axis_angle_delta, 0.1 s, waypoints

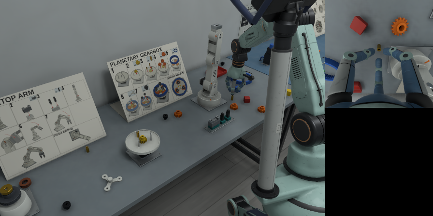R 480 21 838, 0 0 -100, 11 99 0, 22, tips 0 -19 146, 17 10 147, -17 9 146. Base. Camera -595 687 1586, 79 -20 -58, -26 -97 -1

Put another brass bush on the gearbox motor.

position: 0.0 0.0 -0.6; gripper: 2.2; thumb: 0.0 -0.1 0.0; index: 0.1 0.1 0.0; middle: 0.0 0.0 0.0
